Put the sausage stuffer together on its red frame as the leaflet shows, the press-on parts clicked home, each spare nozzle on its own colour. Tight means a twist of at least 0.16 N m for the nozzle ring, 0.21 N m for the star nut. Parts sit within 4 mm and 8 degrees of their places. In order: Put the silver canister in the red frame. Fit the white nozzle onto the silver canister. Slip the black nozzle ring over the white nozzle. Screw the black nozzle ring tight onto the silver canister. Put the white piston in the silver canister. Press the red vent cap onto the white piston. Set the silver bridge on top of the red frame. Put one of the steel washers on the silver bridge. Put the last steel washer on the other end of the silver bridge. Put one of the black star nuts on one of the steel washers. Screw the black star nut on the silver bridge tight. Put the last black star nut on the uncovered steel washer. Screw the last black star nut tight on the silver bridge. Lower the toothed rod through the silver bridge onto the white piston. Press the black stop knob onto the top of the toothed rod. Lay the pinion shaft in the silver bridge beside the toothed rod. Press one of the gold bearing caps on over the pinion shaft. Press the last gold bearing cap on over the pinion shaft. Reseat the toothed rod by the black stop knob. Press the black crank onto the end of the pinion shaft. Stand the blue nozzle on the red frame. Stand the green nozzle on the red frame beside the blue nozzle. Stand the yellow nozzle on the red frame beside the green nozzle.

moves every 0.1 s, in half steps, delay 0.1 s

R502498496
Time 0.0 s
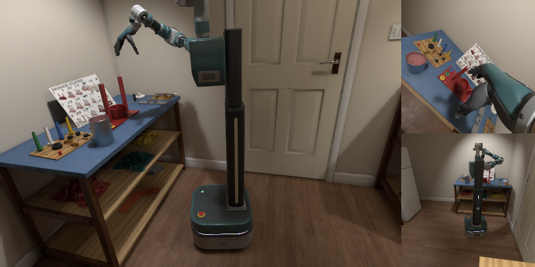C525 R394537608500600500400500504096t515488623i521606624m504606625r487607622l472604602e454525673

Rt500499499i500502499
Rt500492497i500509496m500505498r500503499
Rt498485492i500513493m500514492r500510495l499505497
R503500498t499480487i500521486m500518487r500514491l499511492
Rt499484487i500519485m500517486r500519485l498518484
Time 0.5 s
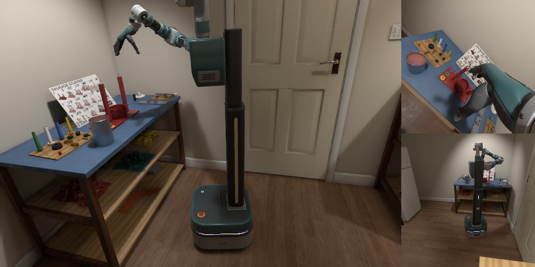C525 R394537608500600499400500504096t515480620i521611622m504612623r487610620l472605602e454525673

Rm500512490l499513488
Rt501496495
Rr500504497l499504495
hold
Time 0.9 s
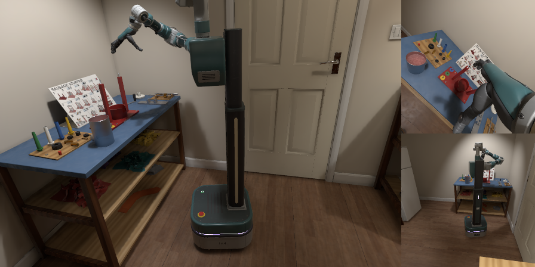C525 R394537608500600499400500504096t514464607i521629608m504630608r487629606l470622587e454525673

B502503498
B508510493
B516520486
B524530480
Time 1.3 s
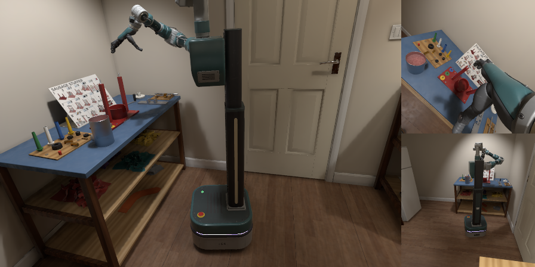C525 R393537608500600499400500504096t515464606i521630607m504631608r487631605l469624585e454525672

B531538474
B537544469
B540548466
B542550465
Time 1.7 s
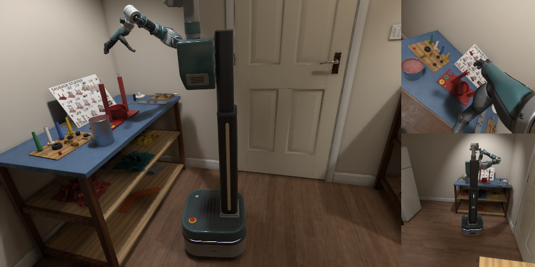C525 R384537601500600500401500512096t515464606i521630607m504631608r487631605l469624585e449525661

B542551465
B541549465
B537545468
B532539472
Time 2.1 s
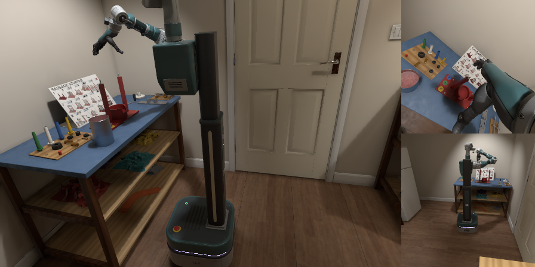C525 R369537595500600500402500522096t515464606i521630607m504631608r487631605l469624585e441525648

B526532478
B519523484
B511513490
hold
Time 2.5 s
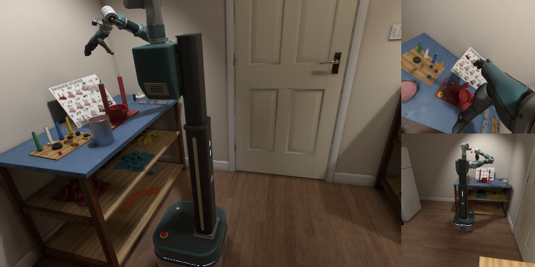C525 R359537591500600500404500529096t515464606i521630607m504631608r487631605l469624585e435525639

hold
hold
hold
hold
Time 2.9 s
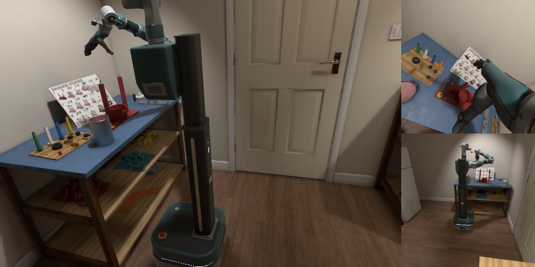C525 R360537592499600499404500529096t515464606i521630607m504631608r487631605l469624585e435525639

R497500494
hold
hold
hold
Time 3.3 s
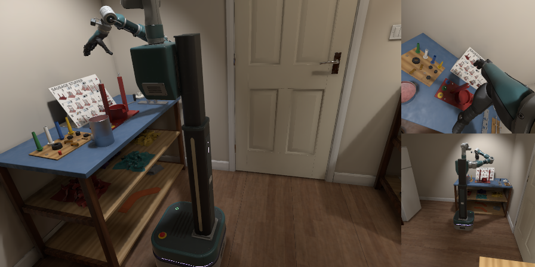C525 R359537591500600500404500529096t515464606i521630607m504631608r487631605l469624585e434525639

R500500494
R500502489496498499500
R501508479490498499500
R502512472486496497500
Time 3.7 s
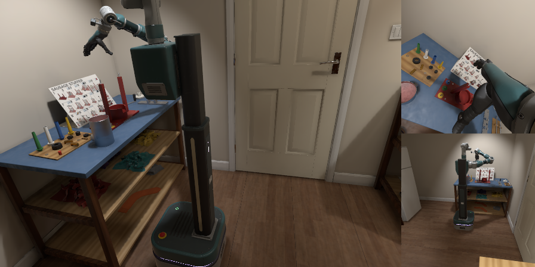C525 R359538591500600498404501529096t515464606i521630607m504631608r487631605l469624585e434525639

R502516460479494496500
R504518448472494495500e503510503
R508520438466494492500e503510503
R512518431460494489500e503512503
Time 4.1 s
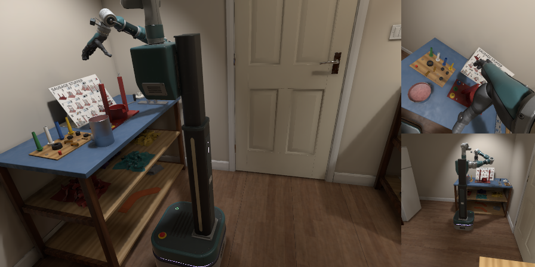C525 R359541583503599483403507525096t515464606i521630607m504631608r487631605l469624585e433527639

R512516422452494487500e500520503
R516510415446496484500e501524504
R520502411440498481500e500526503
R526492408435502475500e503524503
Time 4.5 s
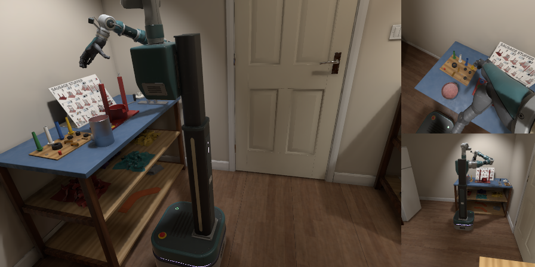C525 R362544566514587453404524515096t515464606i521630607m504631608r487631605l469624585e433531639

R526482408429504470500e503526503
R524468412425508463500e499534501
R519454421420510456500e503532503
R513444432416514449500e503532503
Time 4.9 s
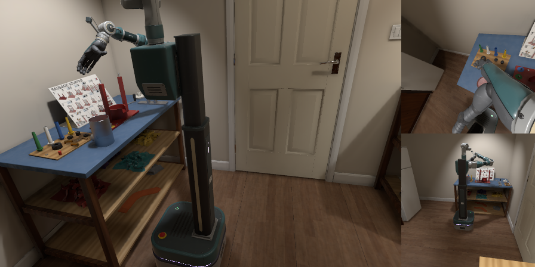C525 R368539546527549417412548499096t515464606i521630607m504631608r487631605l469624585e432536639

R502434449414518442500e504538501
R490430468416520435500e503542500
R470432488414522428500e507536501
R452440506414524419500e506536500
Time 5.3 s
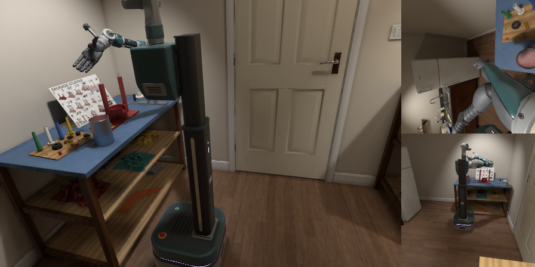C525 R368523534523481404436572471096t515464606i521630607m504631608r487631605l469624585e432543639

R437458525414526414500e508540500
R424478541414526408500e511544500
R416494552418526406500e506532497
R414498551424524409500
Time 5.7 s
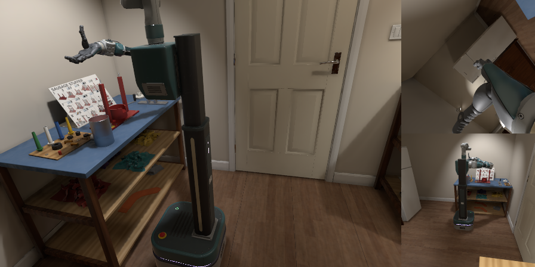C525 R353511540477428435474569433096t515464606i521630607m504631608r487631605l469624585e433550639

R420496542428520413500
R428500534432518418500
R437518525437516419500
R448536516441514417500e477500489
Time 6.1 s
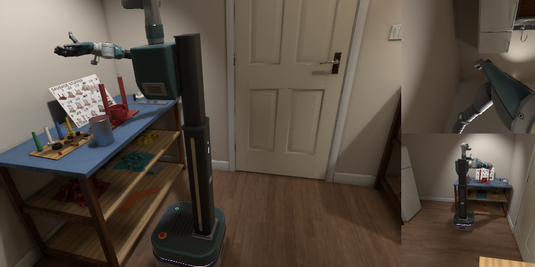C525 R334511552424438480498534406096t515464606i521630607m504631608r487631604l469624585e430552637

R462554505446510414500e477502489
R477568495451508413500
R491574489456508416500
R501572496463512417500e483488495
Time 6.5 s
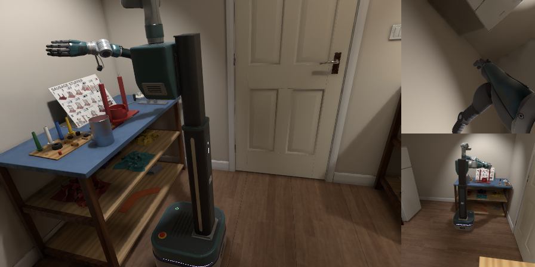C525 R324524555400492502499494400096t515464606i521630607m504631608r487631604l469624585e425552635

R507568513468516418500e487490496
R513560530472518423500e497490500
R523550536476516427500e501488501
R536544532481514431500e501490501
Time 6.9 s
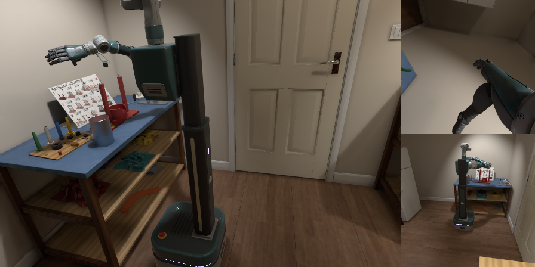C525 R325541558413550506479476405096t515464606i521630607m504631608r487631604l469624585e422550634

R544534523482512435500e503494503
R551524516484508439500e501492501
R554516511485504444500e503492503
R557508508488502449500e497492500
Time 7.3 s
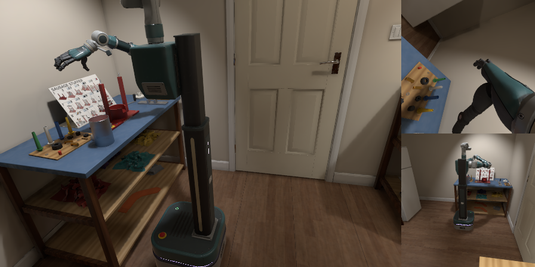C525 R334550564447585502460478411096t515464606i521630607m504631608r487631604l469624585e423548634

R555500506489500453500
R552496504491498461500
R547494501492496468500
R541494501494496472500
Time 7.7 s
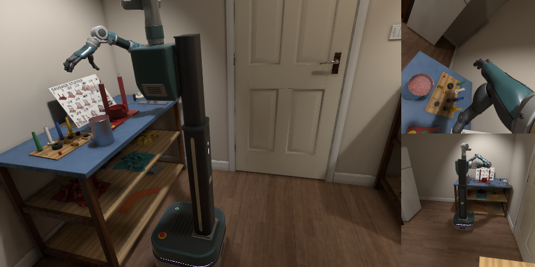C525 R347552566478597495454485412096t515464606i521630607m504631608r487631604l469624585e423546635

R534492502495498476500
R527492501497498480500
R520492500497498486500
R513496498498498493500
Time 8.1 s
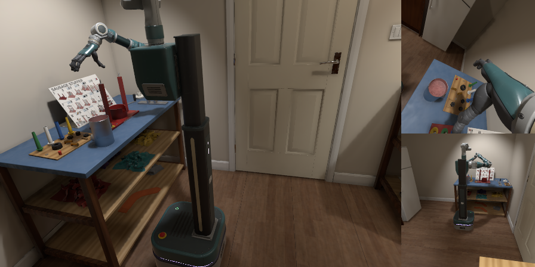C525 R355551566496599491454490412096t515464606i521630607m504631608r487631604l469624585e423545635

R507498498500498497500
hold
hold
hold
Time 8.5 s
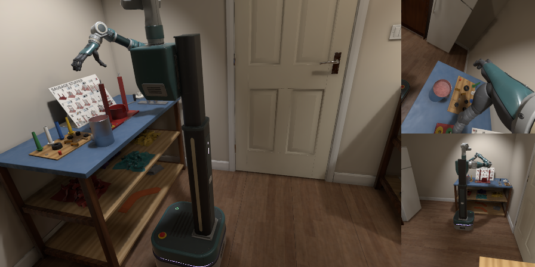C525 R357550567499599490455491411096t515464606i521630607m504631608r487631604l469624585e423545635

hold
R503498494
hold
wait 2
R503524489500488500500t500504504i500495504m500495504r500495504l502496505
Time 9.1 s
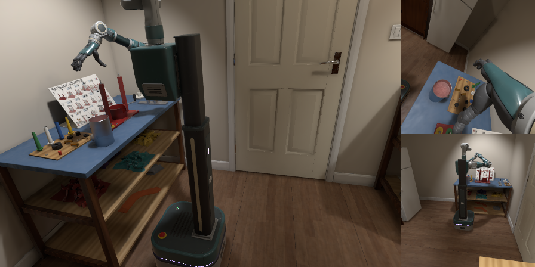C525 R357550566499599490455491411096t515464606i521630607m504631608r487631604l469624585e423545635

R503550483499474501500t500510509i500489509m500490509r500490509l502491510
R501576476499460501500t500511509i500487510m500488510r500488510l502495505
R501592470497452503500t500509507i500495504m500495504r500495504l501495505
R501602465497446503500i500498501m500497501r500495503
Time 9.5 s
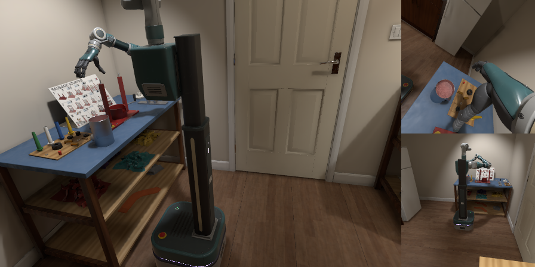C525 R357559564500599489471490405096t515472614i521620615m504622616r487622612l471616593e421550633

R502606466497446503500t500502501i500495502m500497501
R502606466497448503500t500494496i500498502m500498502
R502606466497450503500t500499499i500499501m500498502
R502602466497452503500t500507503i500498501m500498501e474544461
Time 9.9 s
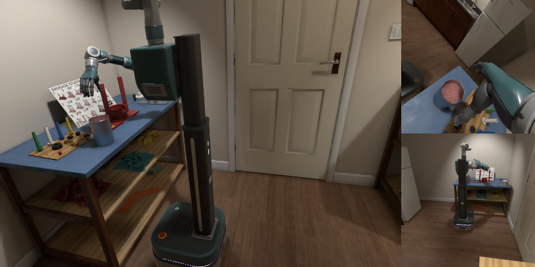C525 R357582557502599488509487401096t515476616i521616618m504618618r487617615l472614595e415563627

R502594469499456501500t501523508i500490503m500494501e474534461
R501574476499466501500t500501500i500501500m501500500
R501554482499476501500t500494498i500504499m500502500
R501528490
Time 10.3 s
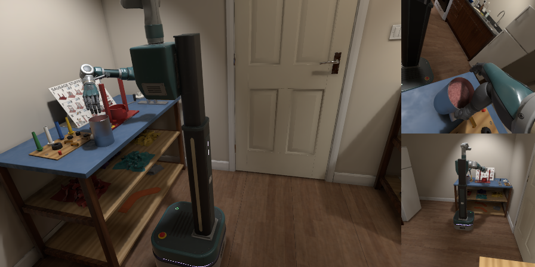C525 R357601551505599487539486409096t515488621i521611620m504614619r487617615l472614595e410571619

hold
R503498497
hold
R500500497
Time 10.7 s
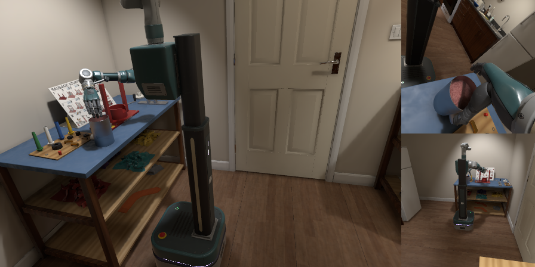C525 R357605550505599487544486411096t515478618i521616618m504617619r487617615l472614595e409573617

R499512496500498500500
R499526496499496501500
R500536494
R501540493500498500500
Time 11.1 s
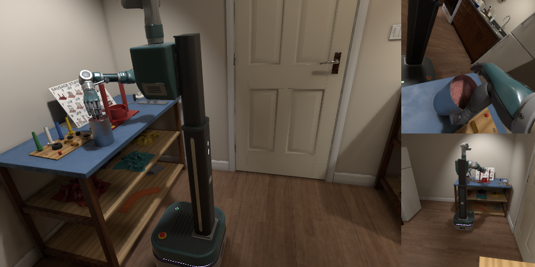C525 R357608550505599487545486412096t515478618i521616618m504617619r487617615l472614595e409574616

R503534491
R503524494
R503512497
hold
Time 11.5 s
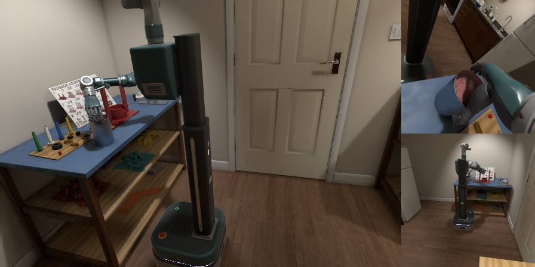C525 R357615549505599486546485412096t515478618i521616618m504617619r487617615l472614595e409577615

hold
Rt500505503i500494504m500495504r500495503l500495504
hold
Ri500492504m500494503r500495503l500495504
Rt500506503i500493503m500493503r500496503l500495504
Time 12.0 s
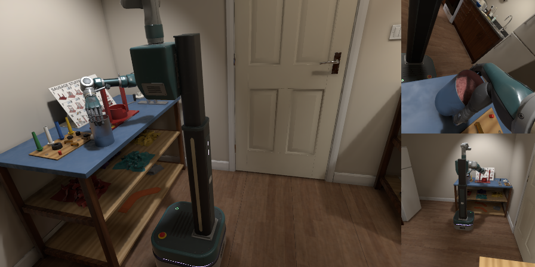C525 R357616549505599486546486412096t515481620i521613621m504614622r487613618l472611598e410577615

Rt500502500i500497501m500493502r500496503l500493505
Rr500495502
Rm500495501r500494501l500496502
Rt500499500m500494500r500494501l500496502
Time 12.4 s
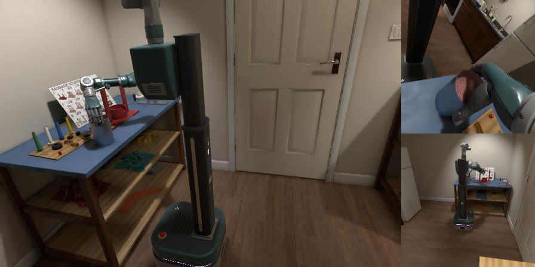C525 R357615549505599486546485412096t515484621i521610622m504606625r488608621l472603603e410577615

Rt500498499r500494500l500495502
Rt500507502i500494502m500498500r500497500l500502499
Rt501526505i499485504m500493501
Rt501543503i499476505m500488501
